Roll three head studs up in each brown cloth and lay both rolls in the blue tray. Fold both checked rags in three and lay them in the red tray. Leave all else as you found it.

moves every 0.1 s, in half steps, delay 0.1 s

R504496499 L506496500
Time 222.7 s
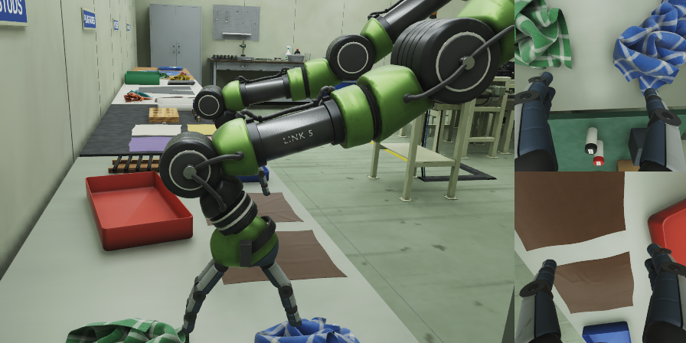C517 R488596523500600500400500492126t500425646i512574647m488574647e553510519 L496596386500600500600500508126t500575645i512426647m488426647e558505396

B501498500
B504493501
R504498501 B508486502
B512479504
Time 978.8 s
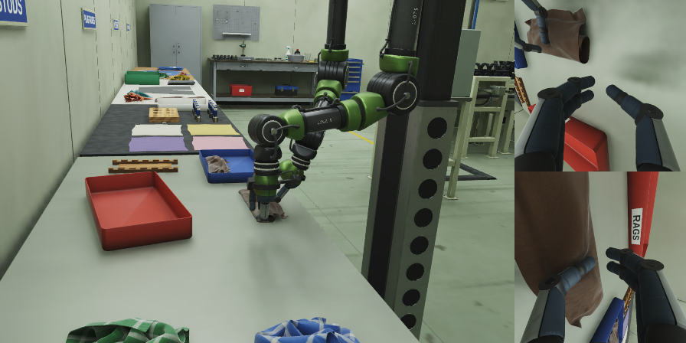C517 R504615571418554482447416489015t500484645i512516646m488516647e565531652 L502609519489584554519555418016t500517645i512484646m488484646e583531533

R511504506
hold
hold
Rt500490502
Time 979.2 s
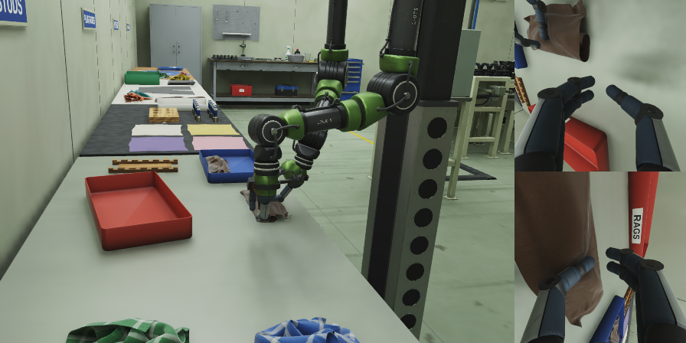C517 R505615571418554482447416489016t500484645i512516646m488516647e565530653 L502609519489584554519555418016t500517645i512484646m488484646e583531533

hold
hold
hold
hold
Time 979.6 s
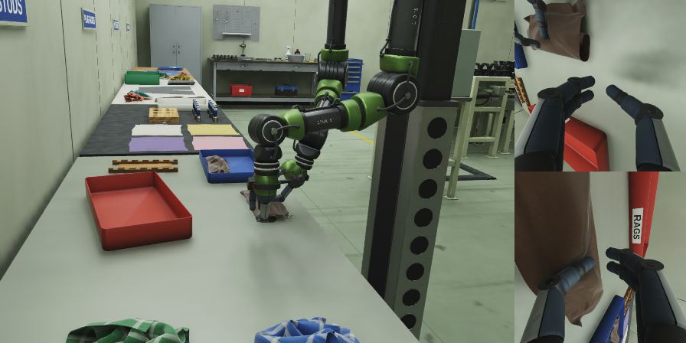C517 R505615571418554482447416489016t500483645i512516646m488516647e565530653 L502609519489584554519555418016t500517645i512484646m488484646e583531533

hold
hold
hold
R499498504t500486502i500504500m500504500 L501500503t500504500i500496500m500496500
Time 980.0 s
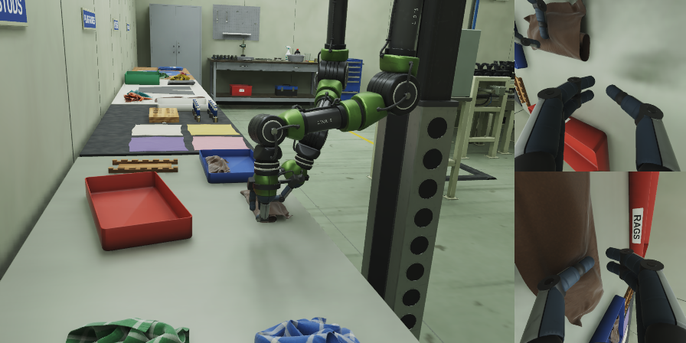C517 R505615571418554482447416489016t500483645i512516646m488516647e565530653 L502609519489584554519555418016t500517645i512484646m488484646e583531533

R499488502t500485502 L503500505
R499478502t500485502m500503500 L505502510
R501470504500498500500 L506502513499500502500
R500468506501490496500 L510502516
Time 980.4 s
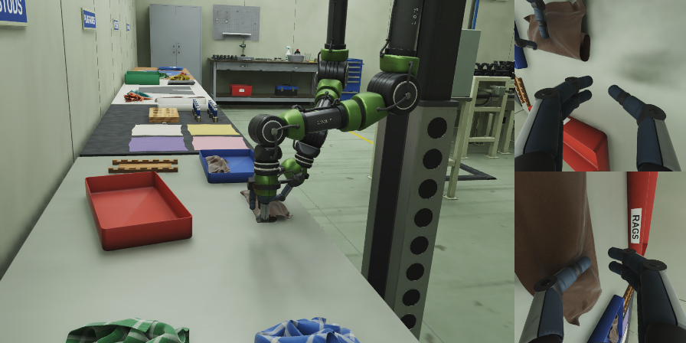C517 R505613571418554482447416489027t500476646i512520646m488520647e565530653 L502609520489584554519555418023t500521645i512481646m488480646e584531533

R498468512504482495500t500497501 L511502516
R496470524505474491500t500507499 L511502518
R493472535506466489500t500510499 L511502518
R489474547506462487500t500509498 L509502518
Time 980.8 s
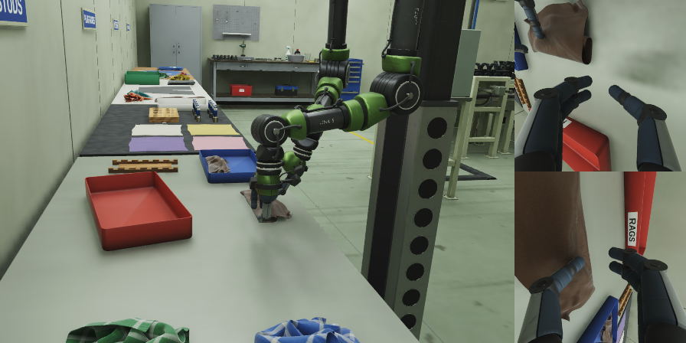C517 R505608573421557477446418483033t500470647i512520646m488520647e567530658 L504609522488584553519555418024t500521645i512480646m488480646e586531534

R487476553506460487500 L510502516
R486480554506462487500 L510504516
R486484554506462489500 L510504516
R487490551508460490500 L510504516
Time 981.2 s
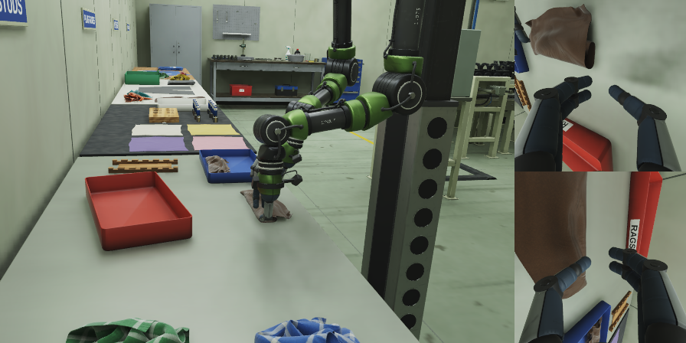C517 R502605581433564462445423468025t500478645i512520646m488520647e577527664 L505610525488584553519555418024t500521645i512480646m488480646e588531534

R487494544507460492500 L510504516500502500500
R489496541509458492500 L510504516
R489498539508458494500 L508504515
R488500536508458494500 L508504515499500502500
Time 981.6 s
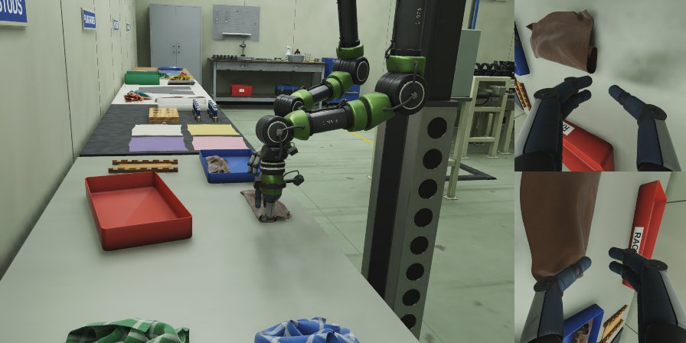C517 R501604587444568453449427455025t500478645i512520646m488520647e583526662 L506610527489584553518555418024t500521645i512480646m488480646e589531535

R489500534508460494500 L508504515
R489502534510460495500 L510506516
R489502534510460495500 L510506516
R489504532510458495500 L510506516
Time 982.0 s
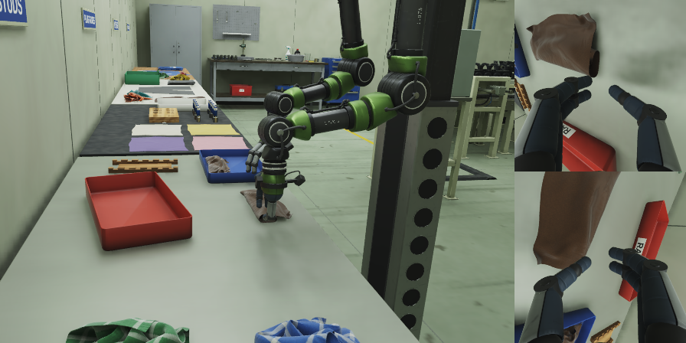C517 R499604592458572445458431442025t500478645i512520646m488520647e585527656 L507611530488584553518554418024t500521645i512480646m488480646e591531535

R490504530510458495500 L510506516
R489504528509458497500 L507506517
R491504527510460495500 L507506517
R490506524508460494500 L508506515
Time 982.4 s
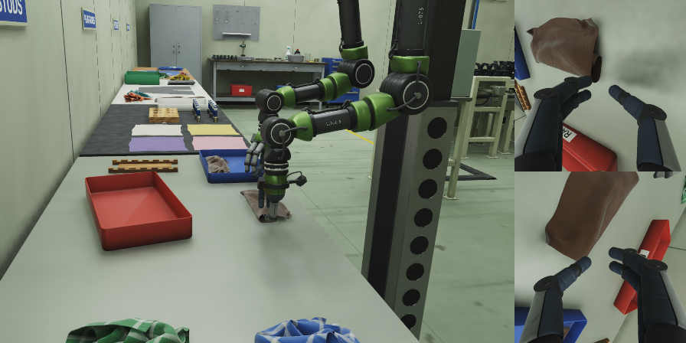C517 R497605597475576440473435429025t500478645i512520646m488520647e583528650 L508612532488584553518554418024t500521645i512480646m488480646e592531535

R491506522508460494500 L508506515
R492508518509460497500 L510506516
R492510516509460497500 L510506516
R493516515509458499500 L510508516
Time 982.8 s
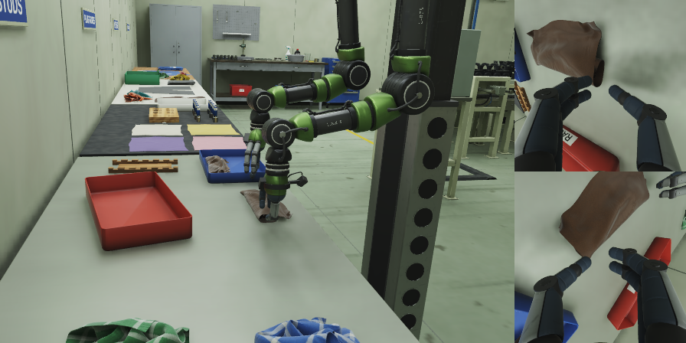C517 R496606600488579440485439422025t500478645i512520646m488520647e579529648 L509613534488584553518554418024t500521645i512480646m488480646e593531535

R494524513509458499500 L508508515
R494532511508458501500 L508508515
R495536509508460501500 L508508515
R497534508508466501500 L506506513
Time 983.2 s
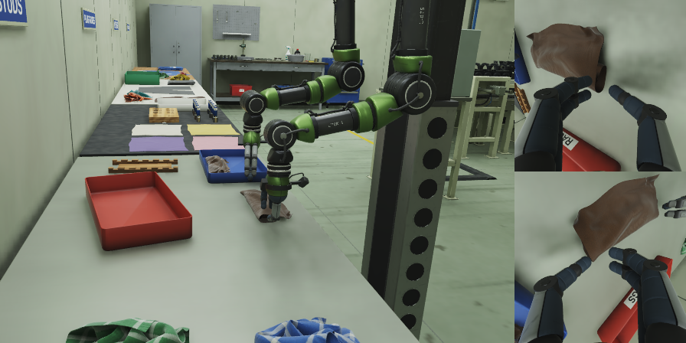C517 R495610602504582443505443418025t500478645i512520646m488520647e572530645 L510615537488584553518554418024t500521645i512480646m488480646e594531535

R498528506506472500500 L505504510
R501518504
R499510502502490501500
L501500503
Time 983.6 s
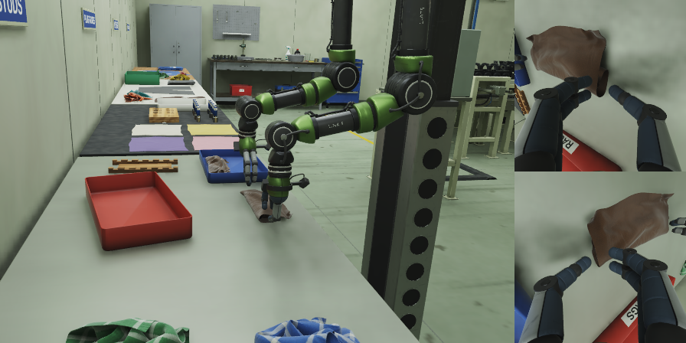C517 R495614603511584447516445418025t500478645i512520646m488520647e569531644 L511616538488584553518554418024t500521645i512480646m488480646e595531535

hold
hold
hold
R511496499
R521494501
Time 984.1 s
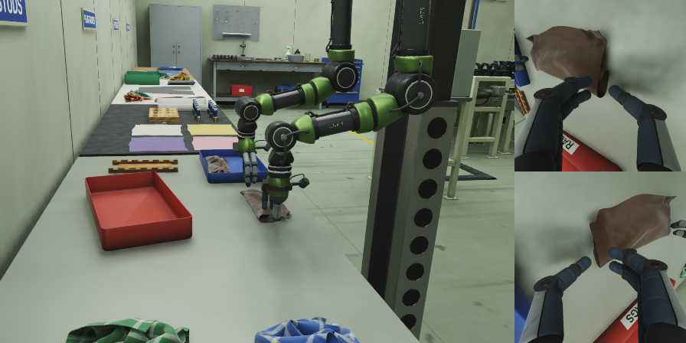C517 R495615603512584447518446418025t500478645i512520646m488520647e569531644 L511616539488584553518554418024t500521645i512480646m488480646e595531535

R532492498
R542492495
R544492489499500502500
R545494485
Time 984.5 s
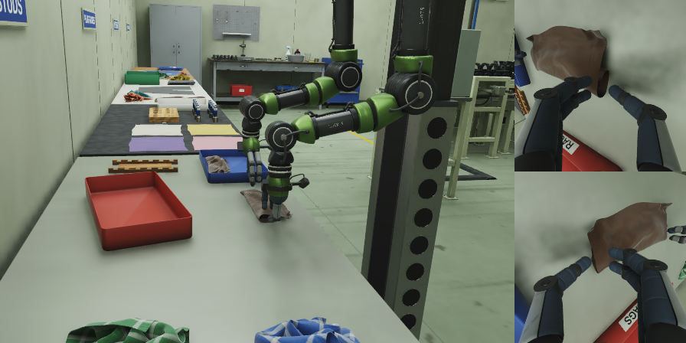C517 R500614603512584447518446418025t500478645i512520646m488520647e574530646 L511616539488584553518554418024t500521645i512480646m488480646e595531535

R542498476
R540502469
R532506468
R526510473
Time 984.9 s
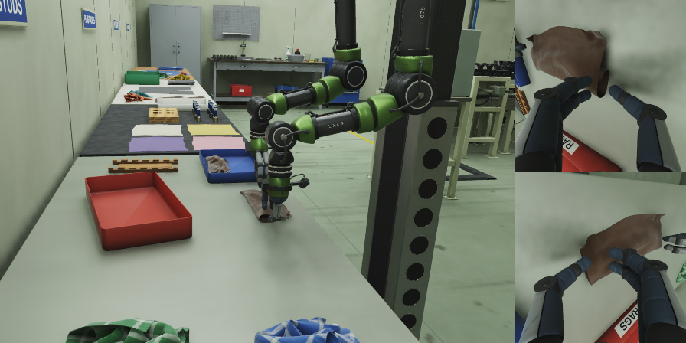C517 R506614599511584447518446418025t500478645i512520646m488520647e577530649 L511616539488584553518554418024t500521645i512480646m488480646e595531535

R516516482
R509518490
R506518496
R504516499
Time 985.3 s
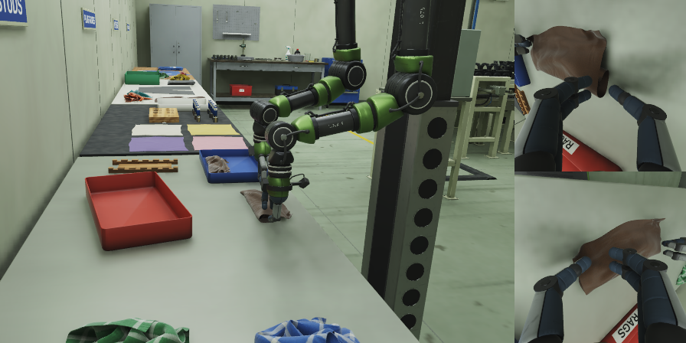C517 R508616596512584447518446418025t500478645i512520646m488520647e576530649 L511616539488584553518554418024t500521645i512480646m488480646e595531535

hold
R502506501
hold
hold
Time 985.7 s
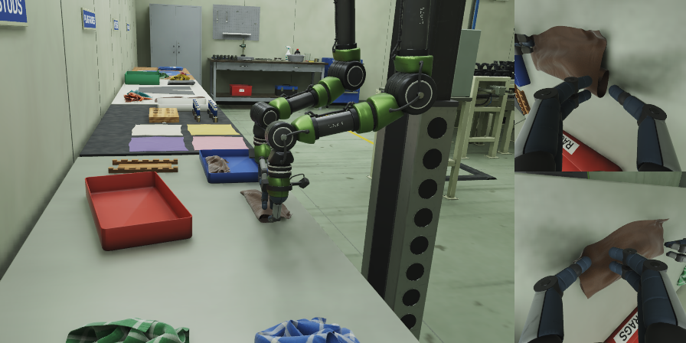C517 R508618596512584447518446418025t500478645i512520646m488520647e576530649 L511616539488584553518554418024t500521645i512480646m488480646e595531535

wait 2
R502500501
R502502501
hold
R502502501
R506502502
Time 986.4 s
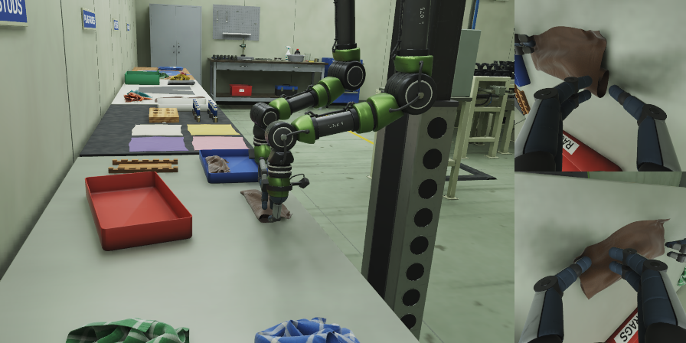C517 R508618596512584447518446418025t500478645i512520646m488520647e576530649 L511616539488584553518554418024t500521645i512480646m488480646e595531535

R508504501
R512504502
R514504502
R516502503t500499501
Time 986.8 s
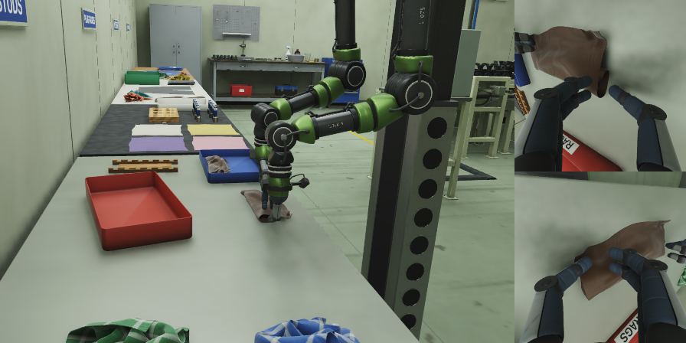C517 R509619596511584447518446418023t500480645i512520646m488520647e576530650 L511616539488584553518554418024t500521645i512480646m488480646e595531535

R516502503
R516500503
R514502502t500497501
R512502502t500496501
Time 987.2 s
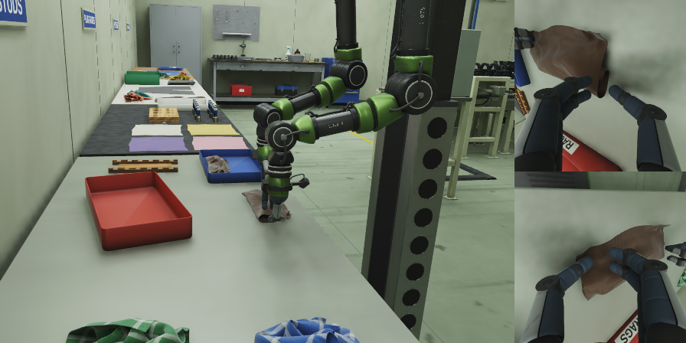C517 R511619597511584447518446418022t500481645i512520646m488520647e577529650 L511616539488584553518554418024t500521645i512480646m488480646e595531535

hold
R506502502
Rt500495502
hold
Rt500494502
R502498501t500494501
R502494501
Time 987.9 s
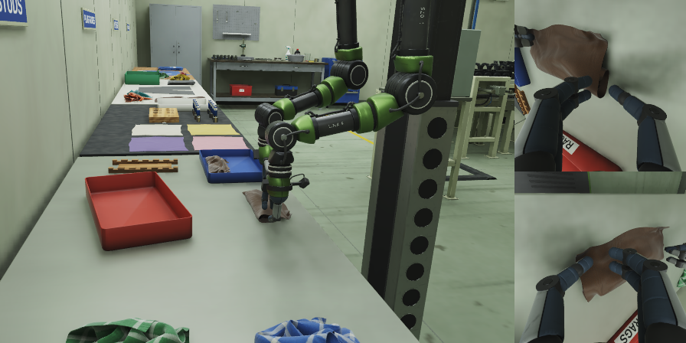C517 R512619597511584447518446418022t500481645i512520646m488520647e578529651 L511616539488584553518554418024t500521645i512480646m488480646e595531535

R504490501t500494501
R503482503t500495501
R503476505
R497476509t500501500
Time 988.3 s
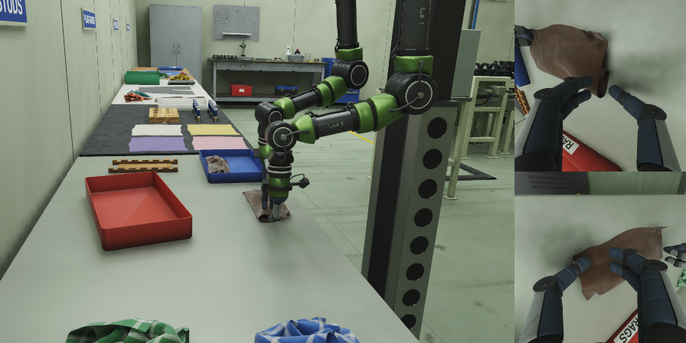C517 R512617597511584447518446418028t500475646i512520646m488520647e579529651 L511616539488584553518554418024t500521645i512480646m488480646e595531535

R491480514t500504499
R476486522
R463492528
R451494528
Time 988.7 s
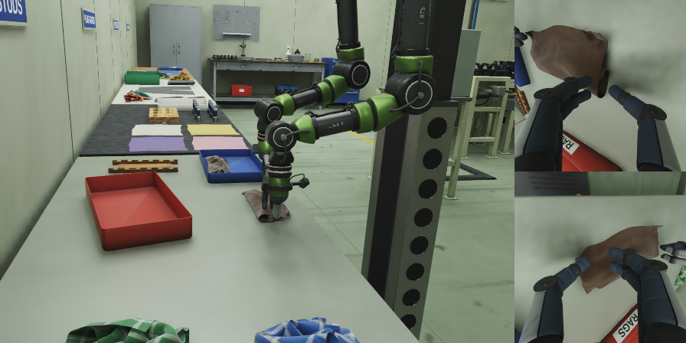C517 R510614600512584447518446418025t500478646i512520646m488520647e579529650 L511616539488584553518554418024t500521645i512480646m488480646e595531535

R448498523
R449506515
R449512508
R457516503
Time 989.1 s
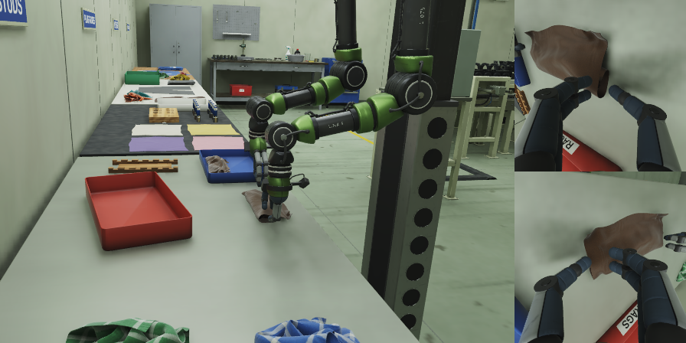C517 R502614603512584447518445418025t500478645i512520646m488520647e574530646 L511616539488584553518554418024t500521645i512480646m488480646e595531535

R466514501
R479510499
hold
hold
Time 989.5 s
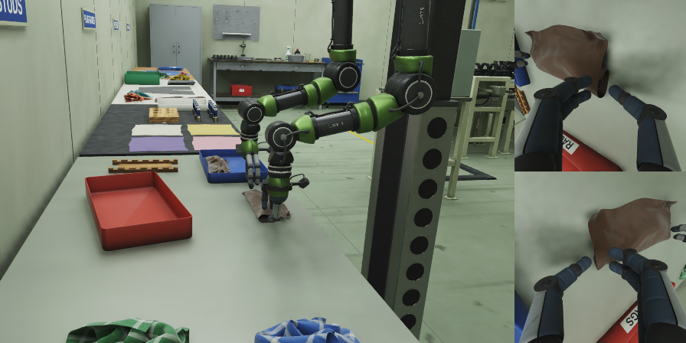C517 R497616603512584447518445418025t500478645i512520646m488520647e570531644 L511616539488584553518554418024t500521645i512480646m488480646e595531535

hold
hold
R494498498t500495500i500505501m500505500
R487496496
R478496491i500504500
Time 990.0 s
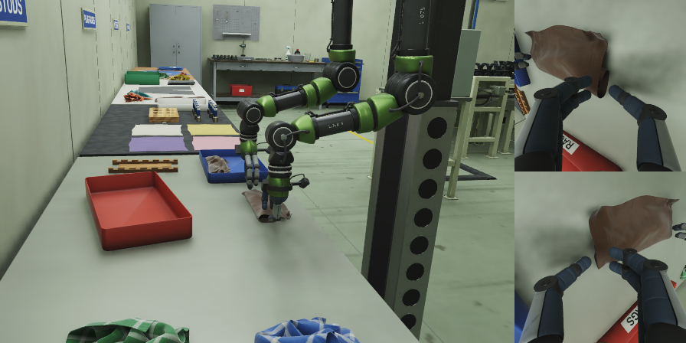C517 R496617603512584447518446418026t500478646i512521646m488521647e570531644 L511616539488584553518554418024t500521645i512480646m488480646e595531535

R473496487t500499500
R468496483
R466496480
R468500477
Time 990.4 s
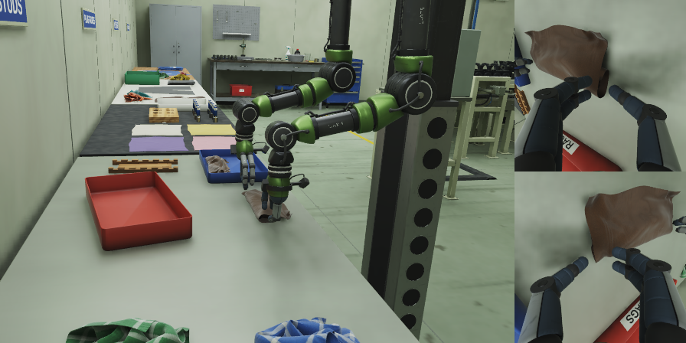C517 R492616601512584447518446418034t500474646i512525646m488525647e566531643 L511616539488584553518554418024t500521645i512480646m488480646e595531535

R469502473
R476506471
R485506470500500500500
R496506473
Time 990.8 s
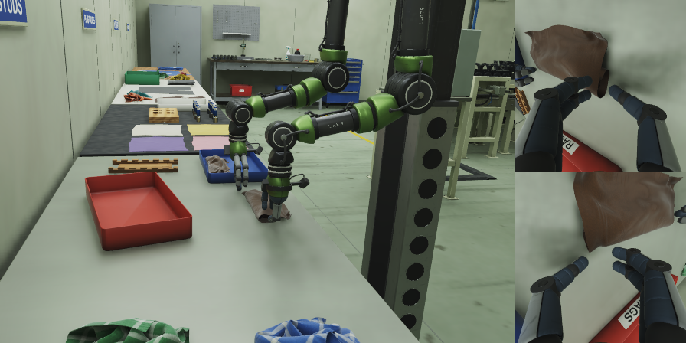C517 R487617597512584447518446418034t500474646i512525646m488525647e559531640 L511616539488584553518554418024t500521645i512480646m488480646e595531535

R504502476
R509502484
R513500492
R517500499
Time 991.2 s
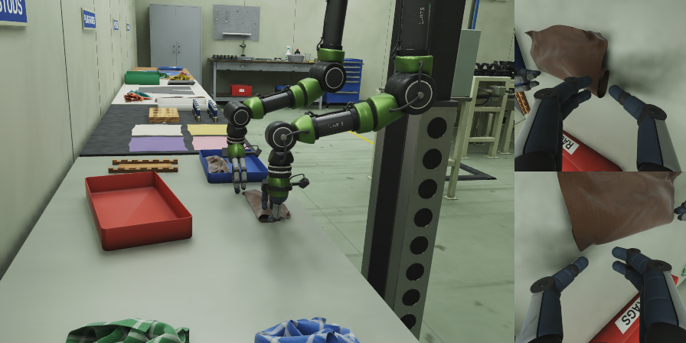C517 R486617593512584447518446418034t500474646i512525646m488525647e558531640 L511616539488584553518554418024t500521645i512480646m488480646e595531535

R518500502
R522500505
R522498505
R522498505
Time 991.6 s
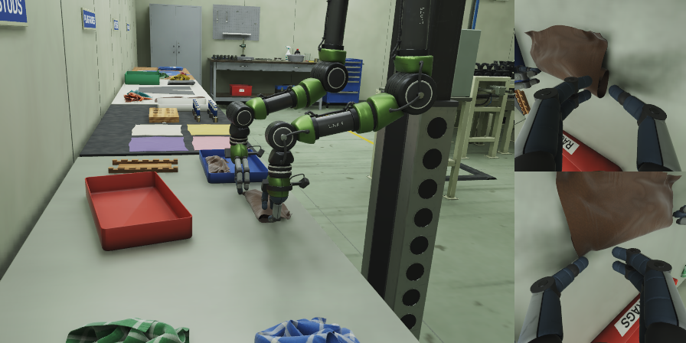C517 R489618593512584447518446418034t500474646i512525646m488525647e560531641 L511616539488584553518554418024t500521645i512480646m488480646e595531535

R520498504
hold
R508500503
hold
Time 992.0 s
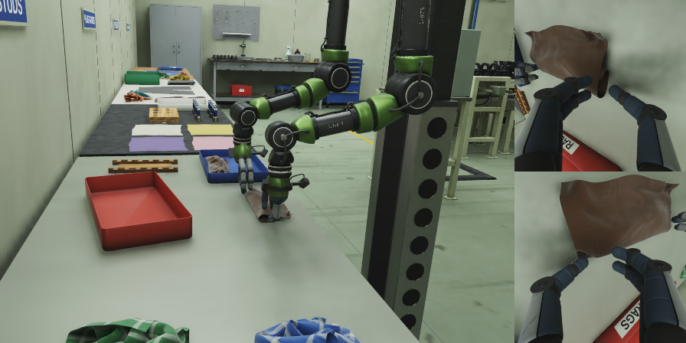C517 R492618594512584447518446418034t500474646i512525646m488525647e562531642 L511616539488584553518554418024t500521645i512480646m488480646e595531535

hold
hold
R501498504
R498498506
R496498513
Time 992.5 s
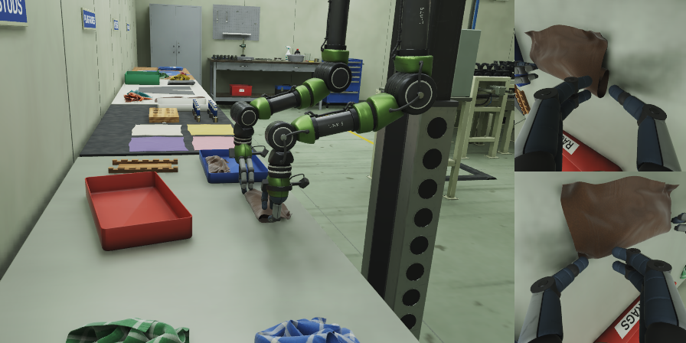C517 R492618594512584447518446418034t500474646i512525646m488525647e563531642 L511616539488584553518554418024t500521645i512480646m488480646e595531535

R496498518
R496496524
R501496530
R505494531
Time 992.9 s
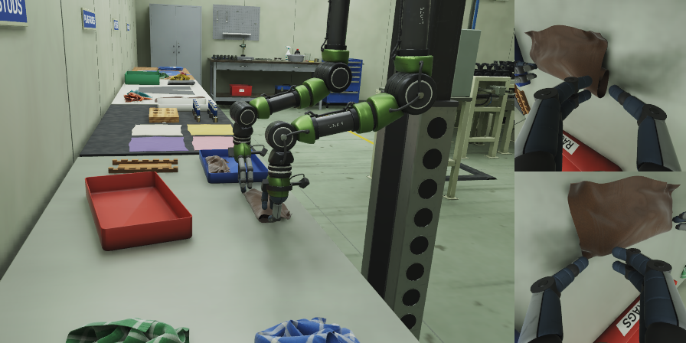C517 R491617596512584447518446418034t500474646i512525646m488525647e563531642 L511616539488584553518554418024t500521645i512480646m488480646e595531535

R509494530
R515492526
R521492520
R525492514
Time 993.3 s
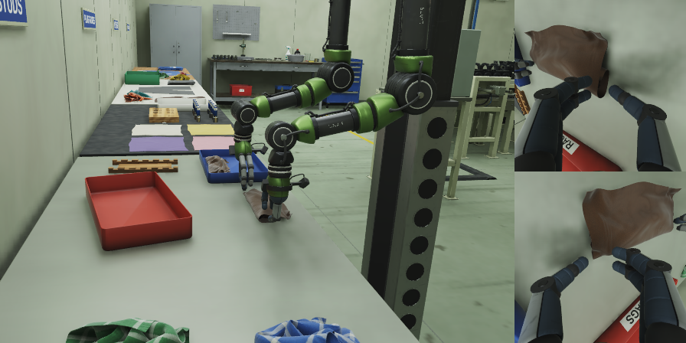C517 R492617601512584447518446418034t500474646i512525646m488525647e565531643 L511616539488584553518554418024t500521645i512480646m488480646e595531535

R526494511
R517494506
hold
hold
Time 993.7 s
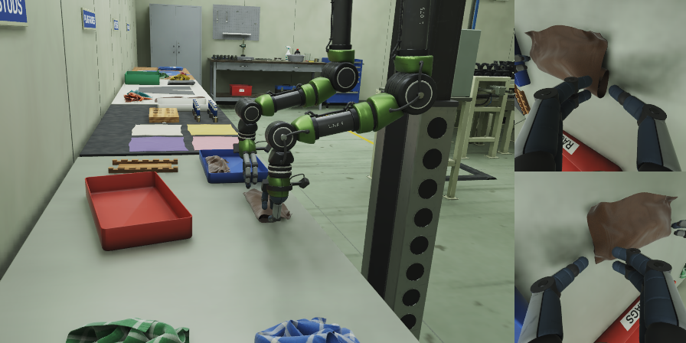C517 R495616603512584447518446418034t500474646i512525646m488525647e569531644 L511616539488584553518554418024t500521645i512480646m488480646e595531535

hold
hold
R502490501500508500500t500492500i500508500m500508500 L503490497498494499500t500509500i500491500m500491500
R503480503504516499500t500489500i500511500m500511500 L506480496496486499500t500516500i500484500m500484500
R503468505506528500500 L506468494492474497500
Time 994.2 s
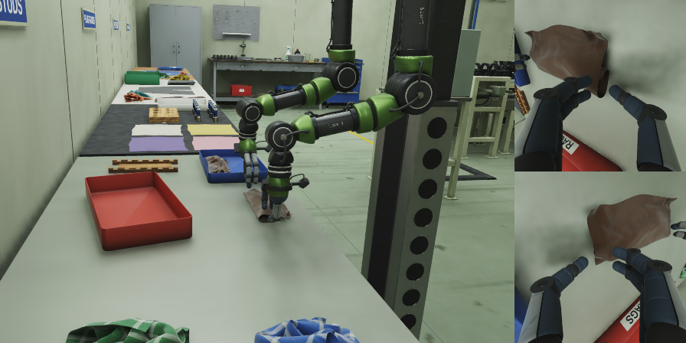C517 R495615603511584447517446418041t500470646i512529646m488529647e570531644 L511615538488584553519554418033t500526645i512476647m488476647e595531535

R504464508511536499500 L506464494491464497500
R502468507511542499500 L506468496489458494500
R503474505511546497500 L503474497490454492500
R501482504511548497500 L501480498490452492500
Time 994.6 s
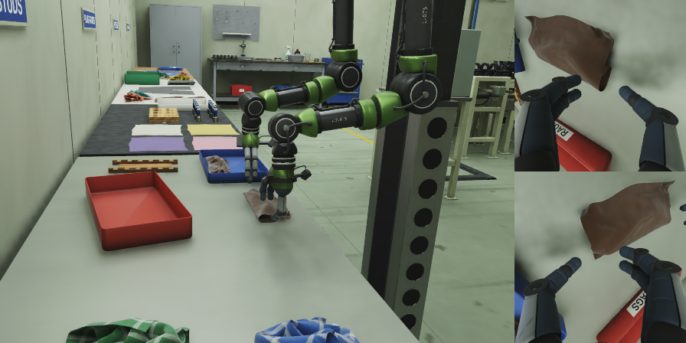C517 R496611604503586450503449414055t500463646i512536646m488535647e573530646 L511611538481586547532550420055t500537645i512465646m488464646e598530535

R501486504512550496500 L501484498492450493500
R501488503512550496500 L500486500492450493500
R501490503510550495500 L500488500492450491500
R501490503510550495500 L500490500492450491500
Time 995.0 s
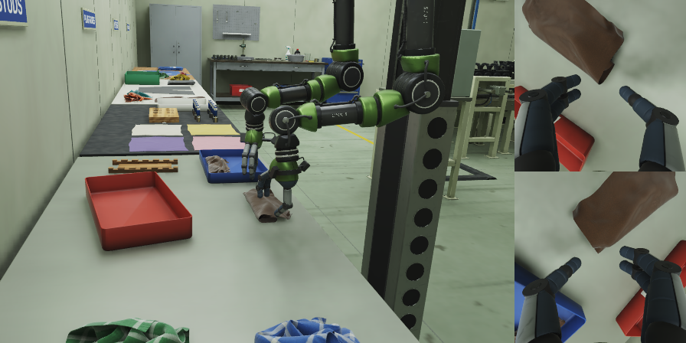C517 R495608604492589456479455413055t500463646i512536646m488536647e573530646 L511608537474589536554545429055t500537645i512464646m488464646e600530534

R501492503510548495500 L497492501492450491500
R502492501510548495500 L497492501492450493500
R502494501512548496500 L497494501492450493500
R501494498510550495500 L499494502492452491500
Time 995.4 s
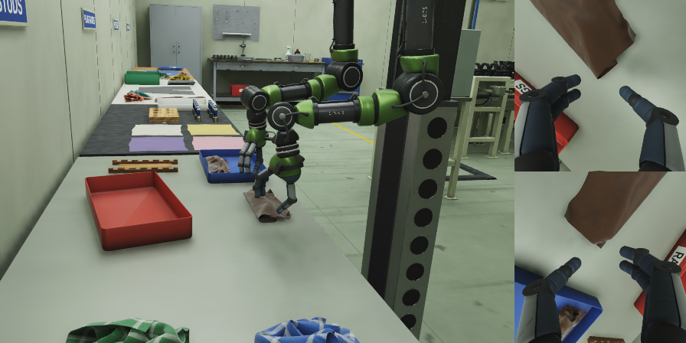C517 R495607605482592465453461421055t500463646i512536646m488536647e572530647 L510607537469592523576538447055t500537645i512464646m488464646e598530534

R501496498510550495500 L499496502494452492500
R501496498509550492500 L499496502497452491500
R503498497507548492500 L499496504497450489500
R503498497506548489500 L501496504500450487500
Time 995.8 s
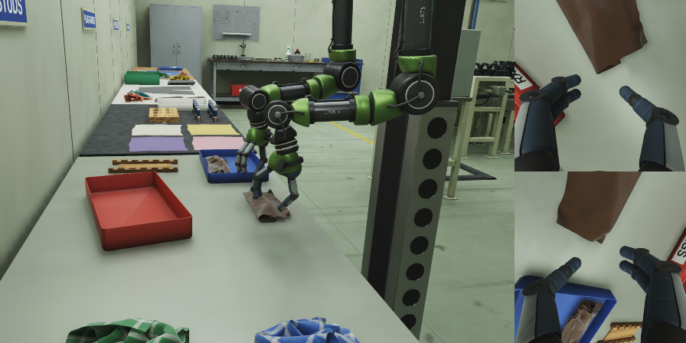C517 R495606605477594476432467434055t500463646i512536646m488536647e570531646 L510606537469594512589533468055t500537645i512464646m488464646e596531533

R503498497506548489500 L501498504500450487500
R502496494506550487500 L500498506500450487500
R504496495506550487500 L500498506500450487500
R503496492506550487500 L499498508500452487500
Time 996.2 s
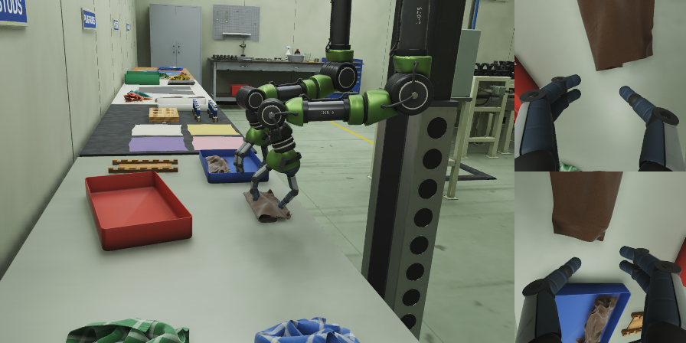C517 R495606604478596485415473454055t500463646i512536646m488536647e566531644 L509606537473596504596527493055t500537645i512464646m488464646e592531533

R503498492504550489500 L499498508500452487500
R503498492504550489500 L501498509500452487500
R503498492504548489500 L499498508500450487500
R503498492504548487500 L499498510502450488500
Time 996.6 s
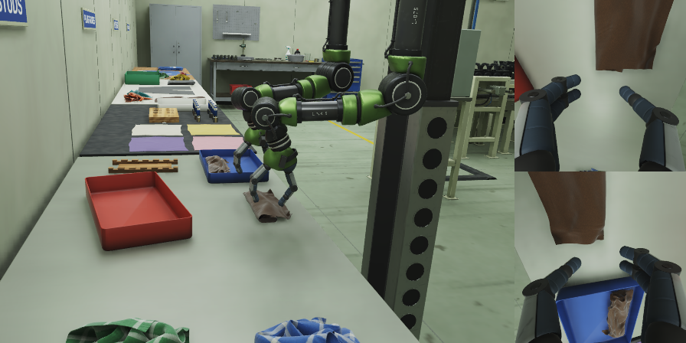C517 R495606603481598493405480478055t500463646i512536646m488536647e563531642 L509606538480598497596520518055t500537645i512464646m488464646e588531533

R503498492502548486500 L499498510504450487500
R503498492499548485500 L499498508508452488500
R503500491497548484500 L499498508511452487500
R503500491495548484500 L499498510513452487500
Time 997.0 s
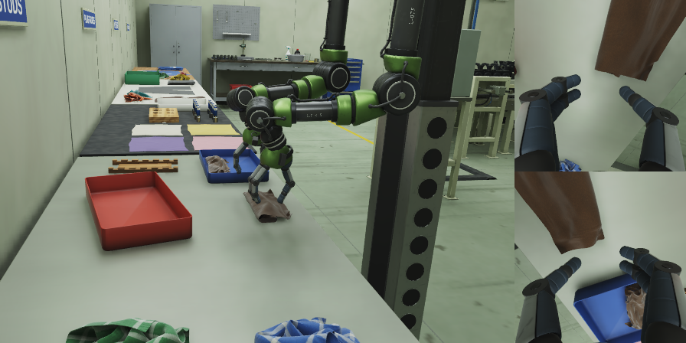C517 R495606602487599499401487500055t500463646i512536646m488536647e561531641 L509606539487599495590514541055t500537645i512464646m488464646e585531534

R504500489493548483500 L498498512513452487500
R504500489493548483500 L498500512513452487500
R504502489493548483500 L498500512513454487500
R504502487493548483500 L498500512513454487500
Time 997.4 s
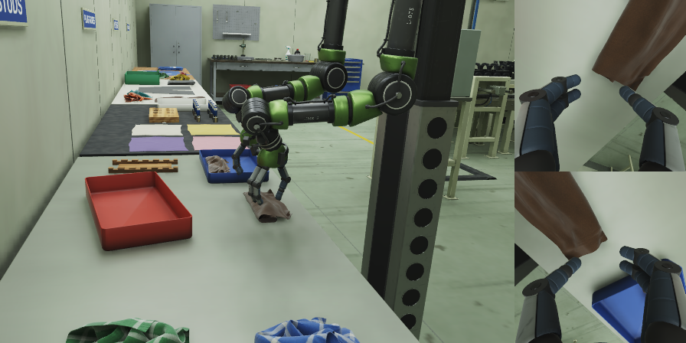C517 R496606601495600498403496526055t500463646i512536646m488536647e559531640 L509606541495600499577505563056t500537645i512464646m488464646e583531533

R504502487494546481500 L499500515513452487500
R504502487494546481500 L499500515515452488500
R504502487493546483500 L499500515515452488500
R506504487493548483500 L498502512515452488500
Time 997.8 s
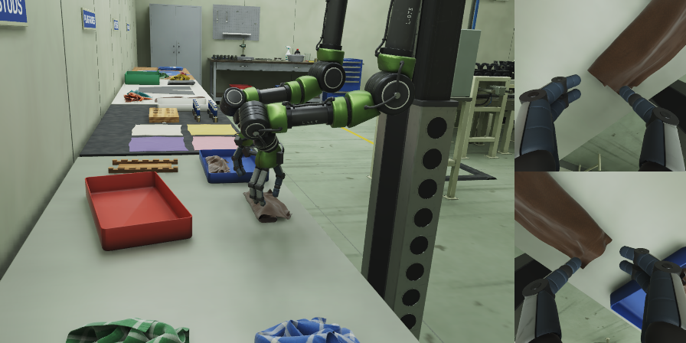C517 R496607598505600494415507552055t500463646i512536646m488536647e557531640 L508606544502600506556494583056t500537645i512464646m488464646e581531533

R506504489490548484500 L500502513516452490500
R506504489488548485500 L500502513517454493500
R505504491483546488500 L500502513520454496500
R506506489482546490500 L500504513522454497500
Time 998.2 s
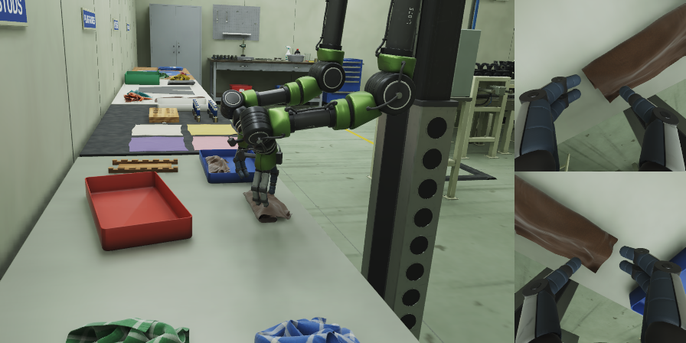C517 R497607596511599489429516569055t500463646i512536646m488536647e558531640 L508606545505599514536485592056t500537645i512464646m488464646e582531533

R506506489480546489500 L500504513521454499500
R504508489482546490500 L502506513521454499500
R506508489480546489500 L502506513521454499500
R505510491482546490500 L502508513521454499500
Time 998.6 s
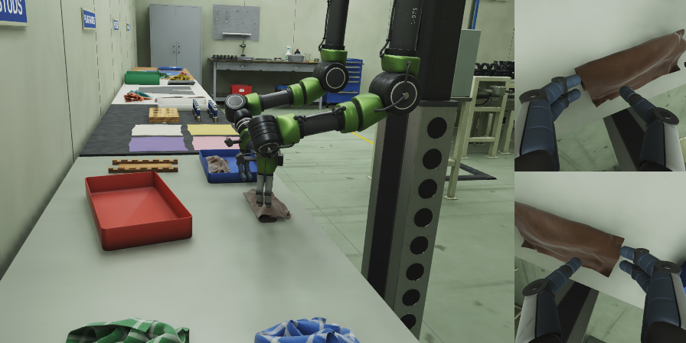C517 R498608594513596475452528583055t500463646i512536646m488536647e562531641 L508607548501596527509473596056t500537645i512464646m488464646e587531534

R505508491482546490500 L502508513521454499500
R505508491484540491500 L503508511517460499500
R504506493487532494500 L501506509515468499500
R504504495491520495500 L500502506508480501500
